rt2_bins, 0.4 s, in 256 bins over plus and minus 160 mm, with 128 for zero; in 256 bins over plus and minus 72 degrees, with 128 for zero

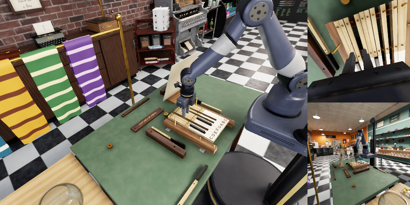R 435 268 106, 0 0 -100, -1 -100 0, 21. Base. Camera 85 858 712, 56 -56 -61, -74 -67 -6

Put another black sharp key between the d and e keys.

0 119 198 106 128 128 129 207 128 128 128
